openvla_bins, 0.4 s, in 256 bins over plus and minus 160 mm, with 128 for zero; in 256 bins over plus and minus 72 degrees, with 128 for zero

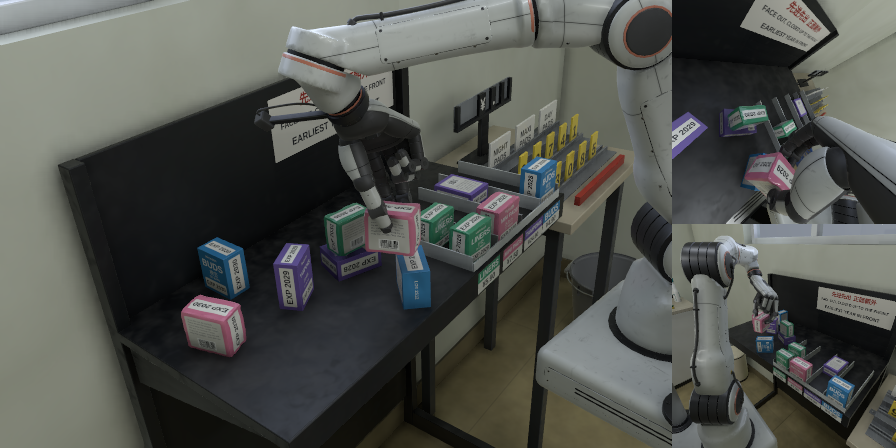R 86 -18 1026, 33 92 22, 35 -33 87, 42, tips 21 34 177, 34 97 178, 9 98 178, -14 58 90, -31 56 82. Base. Camera 651, -8 -87 -48

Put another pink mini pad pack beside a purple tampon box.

172 101 170 133 178 155 74 128 128 128 128 128 128 128 128 128 128 128 129 128 128 129 128 128 128
